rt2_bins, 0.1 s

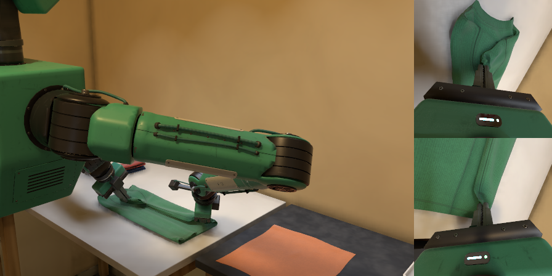R 535 -148 28, 40 40 -83, 66 50 56, 3. L 458 141 32, 57 1 -82, 82 0 57, 2. Base. Camera -361 -970 631, 71 64 -28, 67 -74 1

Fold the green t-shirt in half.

0 128 128 129 128 128 128 208 128 128 129 128 128 128 197 128 128 128
